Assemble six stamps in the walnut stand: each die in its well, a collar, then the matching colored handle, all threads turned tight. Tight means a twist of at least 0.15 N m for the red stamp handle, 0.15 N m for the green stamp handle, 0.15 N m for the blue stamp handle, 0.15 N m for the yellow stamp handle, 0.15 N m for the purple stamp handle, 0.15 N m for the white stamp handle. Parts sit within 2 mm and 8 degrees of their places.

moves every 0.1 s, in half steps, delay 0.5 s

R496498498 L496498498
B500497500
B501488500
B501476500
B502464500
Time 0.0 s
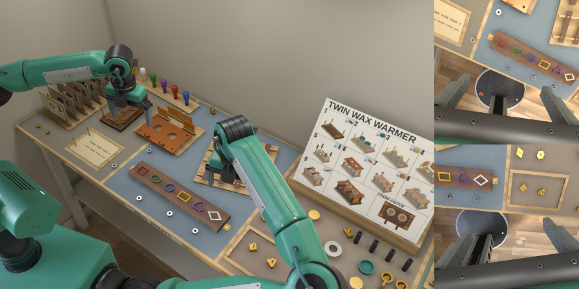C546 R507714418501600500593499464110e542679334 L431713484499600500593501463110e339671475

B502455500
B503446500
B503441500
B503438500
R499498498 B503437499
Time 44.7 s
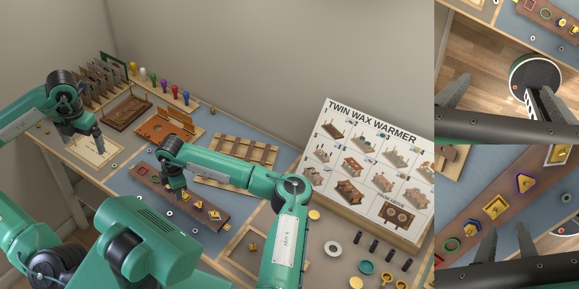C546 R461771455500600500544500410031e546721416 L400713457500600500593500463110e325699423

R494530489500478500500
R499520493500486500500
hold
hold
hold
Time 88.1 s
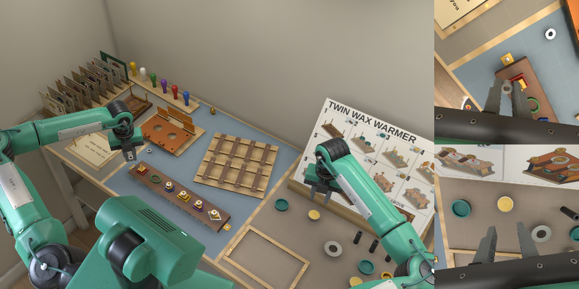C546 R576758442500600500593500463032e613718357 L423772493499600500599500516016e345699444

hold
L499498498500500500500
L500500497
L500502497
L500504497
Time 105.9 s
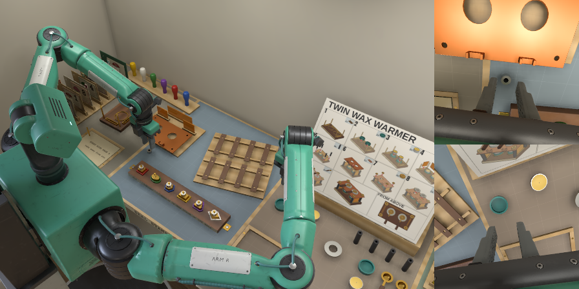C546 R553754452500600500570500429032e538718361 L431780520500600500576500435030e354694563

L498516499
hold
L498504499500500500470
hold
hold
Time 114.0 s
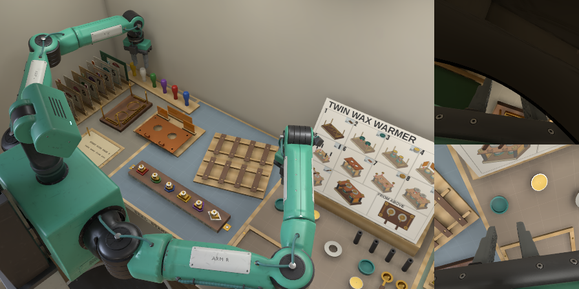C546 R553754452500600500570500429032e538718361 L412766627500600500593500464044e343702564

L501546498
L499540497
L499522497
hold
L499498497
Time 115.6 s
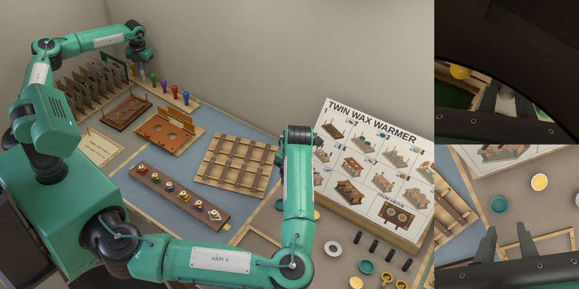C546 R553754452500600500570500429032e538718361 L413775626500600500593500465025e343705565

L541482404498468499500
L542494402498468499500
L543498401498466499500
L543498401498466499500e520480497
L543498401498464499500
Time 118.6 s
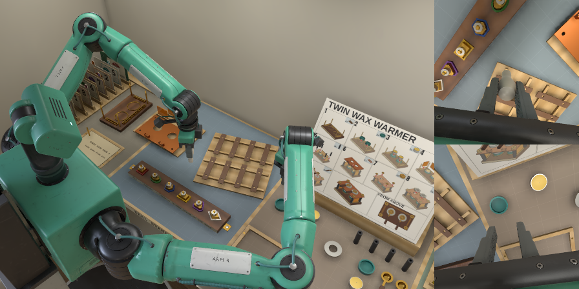C546 R554754452500600500570500429032e538718361 L476756480499600500498500600025e406664529

L535516412498474499500
L529526427499478497500
L517530455499482497500
L507526479498488499500
L500514496
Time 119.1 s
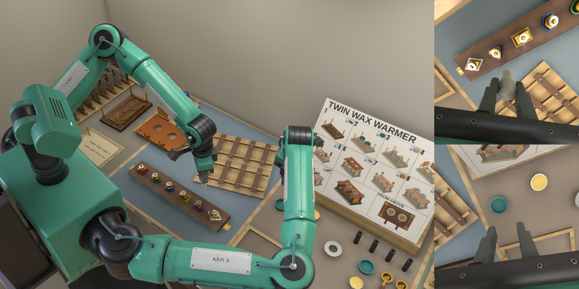C546 R554754452500600500570500429032e538718361 L487757456499600501470499595025e423663507

L497504501500500500500
hold
hold
L498498504
L499500506
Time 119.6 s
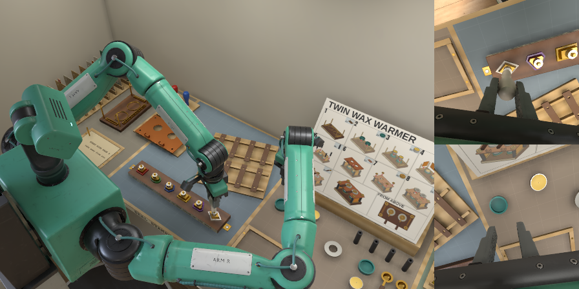C546 R554754452500600500570500429032e538718361 L493764442500600500454500589025e430666497

hold
L498502504
L498504504
L497506501
L497506501
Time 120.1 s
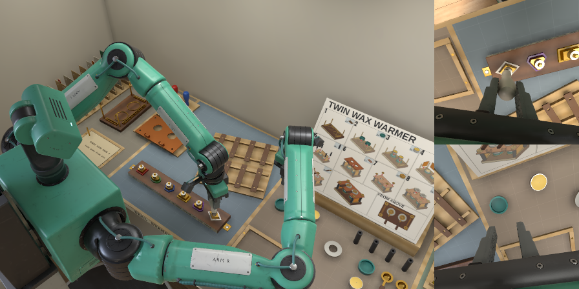C546 R554754452500600500570500429032e538718361 L493764442500600500455500589025e430667497

L497506501
hold
hold
L498500499501526498500
L498500499501554498500
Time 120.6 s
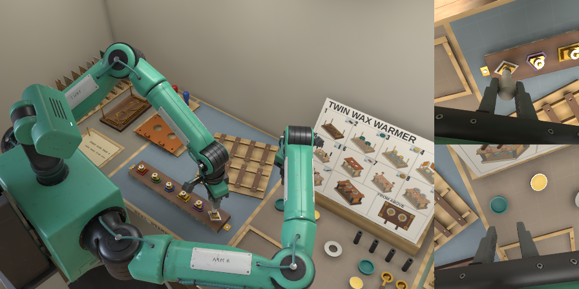C546 R554754452500600500570500429032e538718361 L493766443500600500455500589025e430667497

L497500501500578500500
L497500501500598500500e510536528
L497500501501608498500
L497500501501608498500
L497500501501610498500
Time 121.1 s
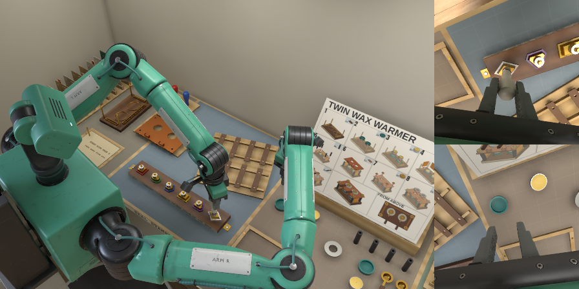C546 R554754452500600500570500429032e538718361 L493767443500600500473500596025e431670499

L497500501503610499500
L497500501502608501500e508534515
L496500503502608501500
L496500503501608498500
L496500503501608498500
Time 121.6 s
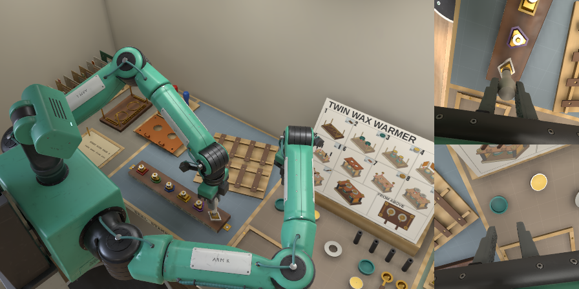C546 R554754452500600500570500429032e538718361 L493767443500600500567500575025e433680507

L496500500502608501500
L496500500503608499500e506526505
L496500500503608499500
L496500503502608501500
L496500503502608501500
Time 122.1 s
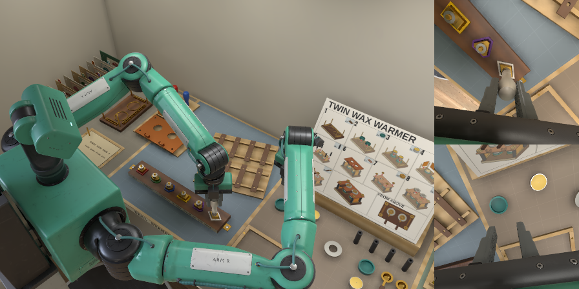C546 R554754452500600500570500429032e538718361 L493767443500600500598499481025e434689512

L496500503502608501500
L496500503503608499500e503518504
L495500502503604499500
L496500503503586499500
L496500503502562501510
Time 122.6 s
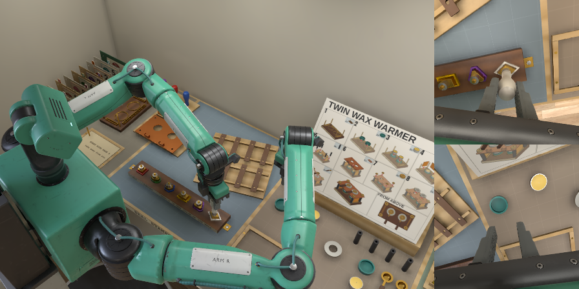C546 R554754452500600500570500429032e538718361 L493767443500600500533499406025e435696515

L496500503502534501500
L497500501503508499500
L496498498502478501500
L496496498500450500500
L496496498500422500500
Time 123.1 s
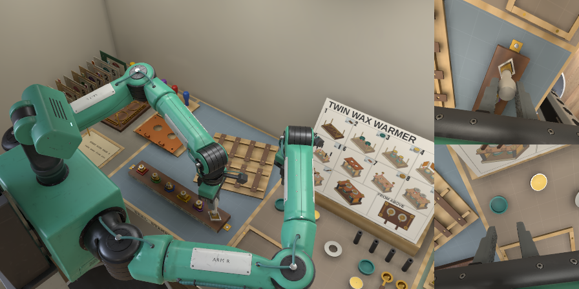C546 R554754452500600500570500429032e538718361 L493767443500600499451499413032e436701516

L498498499500402500500
L498500499500392500500e501478489
L497498501500392500500
L497496501498392499500
L496498500498392499500
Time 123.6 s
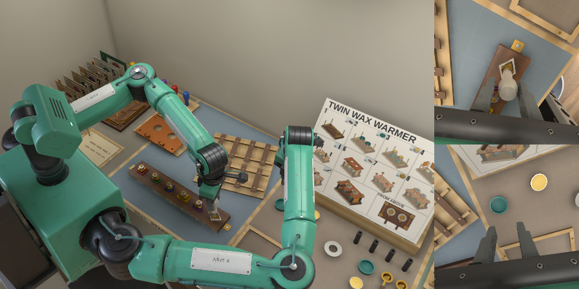C546 R554754452500600500570500429032e538718361 L493767443500600500479500402035e436699516

L497498501500392500500e498474487
L498498499500390500500
L498498499498392499500
L496498500498392499500
L496498500498390499500e497470485
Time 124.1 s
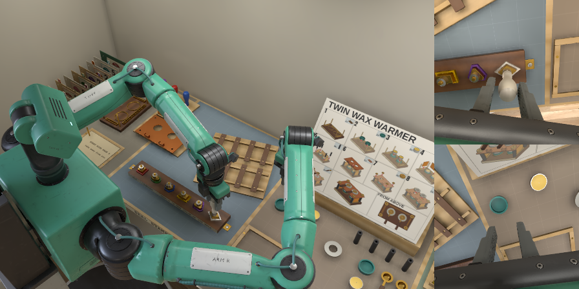C546 R554754452500600500570500429032e538717361 L493767443500600500573500432035e435693514

L496498498500392500500
L496498498499394502500
L498498499498392499500e495470479
L499498502498392499500
L497498501500392500500
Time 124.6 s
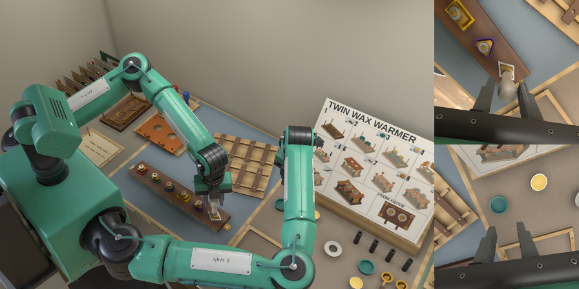C546 R554754452500600500570500429032e538718361 L493767443500600500595500530035e434685510

L496498498500392500500
L496496498500392500500e495464466
L497496501498394499500
L497498501498392499500
L497500501499392502500e499486479
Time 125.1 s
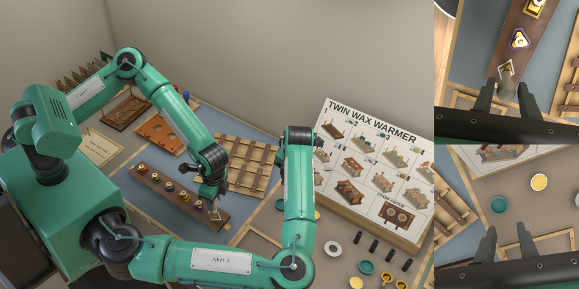C546 R554754452500600500570500429032e538718361 L493767443499600500523500597035e432675504

L497498501499392502500e504504497
L497498501500392500500e503510506
L497498501500392500500e502500496
L496498498500392500500e499488481
L496498498500394500500e499492484
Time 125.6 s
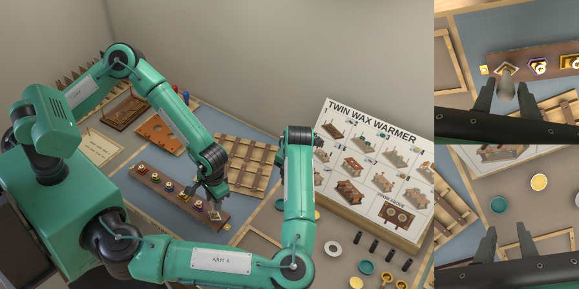C546 R554754452500600500570500429032e538717361 L493767443500600500421500561035e430666496

L496498498500414500500e501500494
L497498501498438499500e503508506
L497498501498468499500
L497498501500490500500
hold
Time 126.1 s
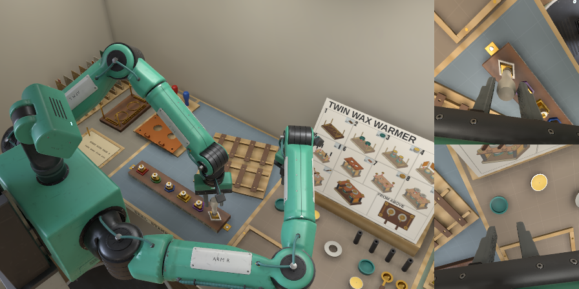C546 R554754452500600500570500429032e538718361 L493767443500600500403500474035e430665494

hold
L497498501500526500480
L497498501500554500500
L497498501500580500500
L497498501501598498500
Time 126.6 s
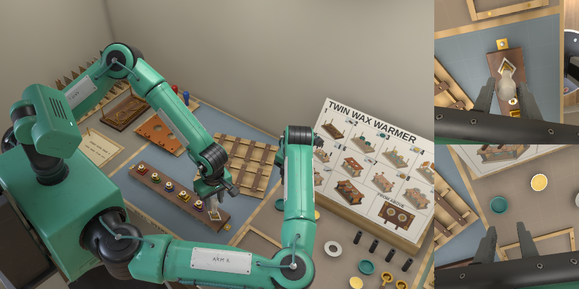C546 R554754452500600500570500429032e538718361 L493767443500600500415500447035e430665494

L497498501501606498500
L497498501500608500500
L497500501500608500500
L497500501501608498500
L496498500501608498500
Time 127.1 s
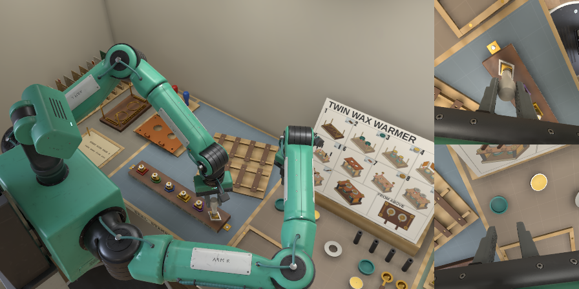C546 R554754452500600500570500429032e538718361 L493767443500600500400500502025e431671500

L497500501501608498500
L497500501500606500500
L497500501502608501500
L496500500503608499500
L495500502501608498500
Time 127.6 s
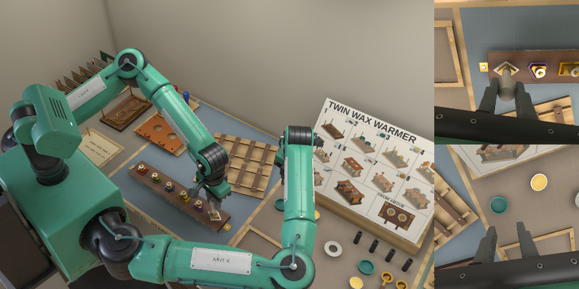C546 R554754452500600500570500429032e538718361 L493767443500600500451500587025e433681508

L496500503500608500500
L496500503502608501500
L497500501503608499500
L497500501503608499500e505522503
L496500503502608501500
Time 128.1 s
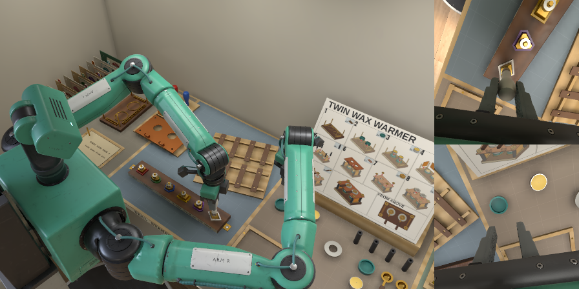C546 R554754452500600500570500429032e538718361 L493767443500600500549500587025e435691513

L496500503502608501500
L496500503502608501500
L496500500502608501500
L496500500502608501500
L496500500502610501500e502514501
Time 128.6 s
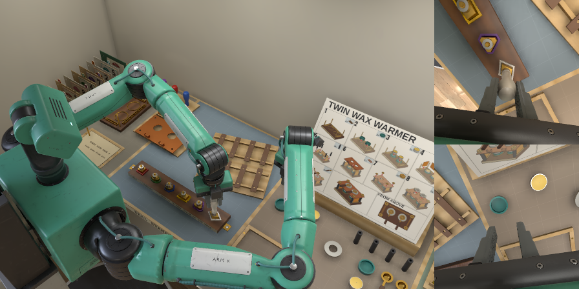C546 R554754452500600500570500429032e538717361 L493767443500600500600500502025e436697515

L495500502502608501500
L495500502502608501500
L495500502502608501500
L495500502502604501500
L497500501502586501500
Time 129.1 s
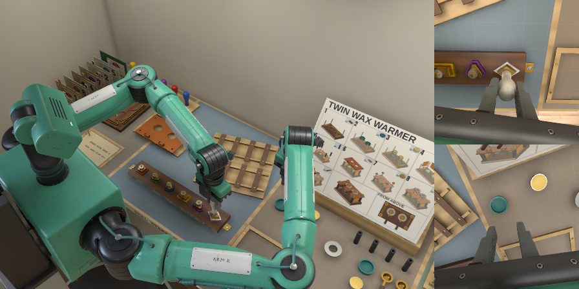C546 R554754452500600500570500429032e538718361 L493767443501600500553500415025e436703516

L497500501503562499510
L497500501503534499500
L496498500502508501500
L496498498500478500500
L496498498500448500500
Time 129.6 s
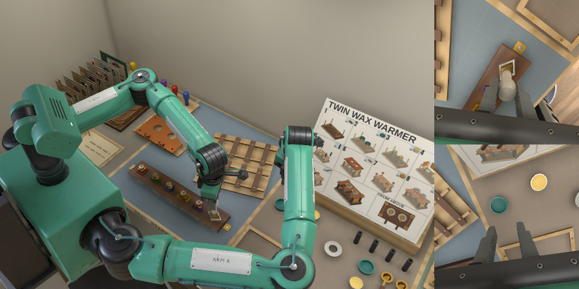C546 R554754452500600500570500429032e538718361 L493767443500600499461499408025e436707517

L497498501500420500500
L497498501500402500500
L498498499500394500500e501484494
L498498499500392500500
L496498498498392499500
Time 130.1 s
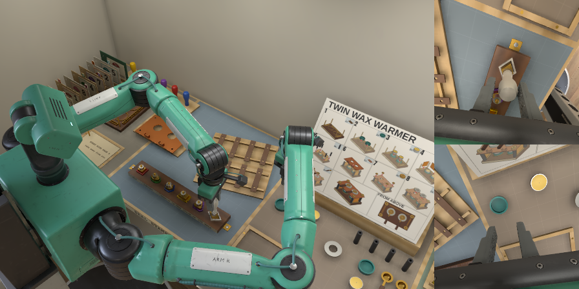C546 R554754452500600500570500429032e538718361 L493767443500600500465500406035e437707517

L496498500498390499500
L497498501500392500500e498480495
L497498501500392500500
L498496499498392499500
L497498501498390499500
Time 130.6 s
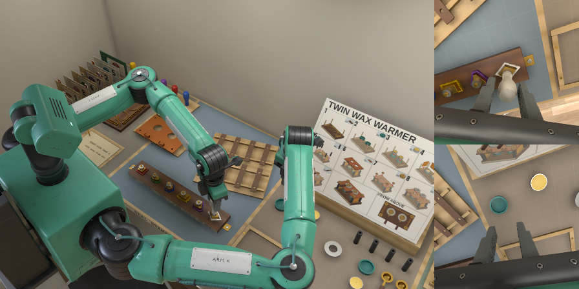C546 R554754452500600500570500429032e538718361 L493767443500600500560500420035e436703516

L497498501499392502500
L496498498500392500500
L496498498498392499500e497474492
L497496501498392499500
L497498501500392500500
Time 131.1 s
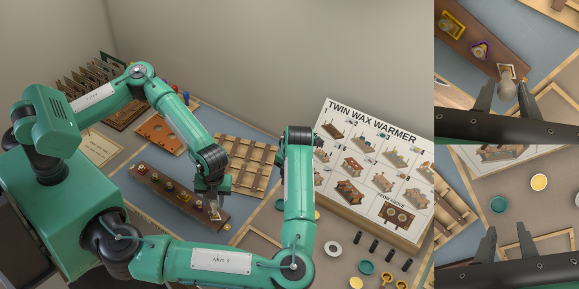C546 R554754452500600500570500429032e538718361 L493767443500600500599500511035e436697515

L497498501500392500500
L496498498500392500500
L496498498500392500500
L498498499498390499500
L497498501498392499500e494468481
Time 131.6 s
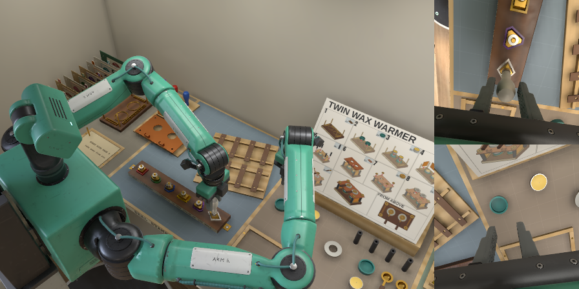C546 R554754452500600500570500429032e538717361 L493767443500600500541500591035e435690512

L497498501500392500500
L498496499500392500500
L498498499497392501500
L496498500497392501500
L496498500500392500500
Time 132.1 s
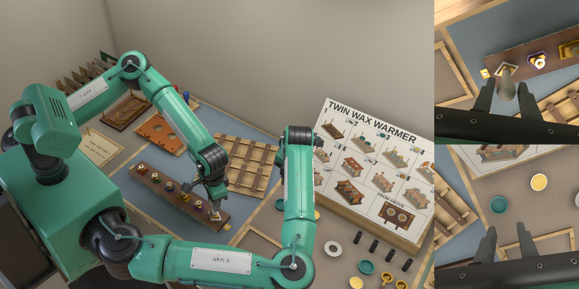C546 R554754452500600500570500429032e538718361 L493767443500600500434500575035e433681508

L498498499500396500500
L498498499500416500500
L497498501500440500500
L497498501500466500500
hold
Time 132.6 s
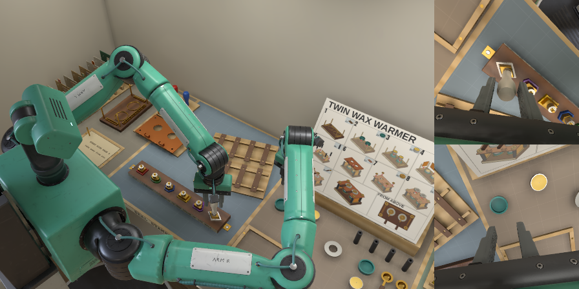C546 R554754452500600500570500429032e538718361 L493767443500600500400500492035e431671501

hold
L496498500500526500480
L496498500500556500500
L497498501500580500500
L497498501500598500500
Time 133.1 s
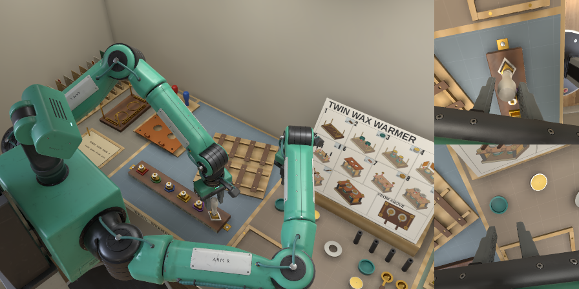C546 R554754452500600500570500429032e538718361 L493767443500600500416500446035e430666495

L497498501500608500500
L496498500500608500500
L496500500501608498500
L496500500503608499500
L496500503502610501500
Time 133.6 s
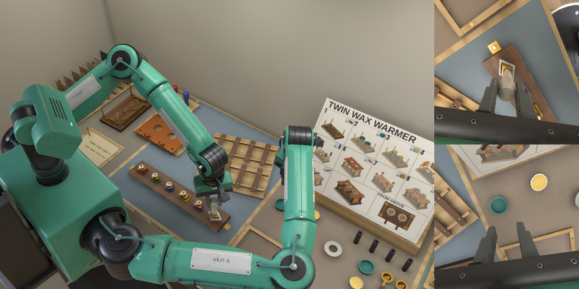C546 R554754452500600500570500429032e538718361 L493767443500600500400500500025e432672502

L496500503502608501500
L496500503500608500500
L496500503500608500500
L497500501502608501500
L497500501503608499500e506524505
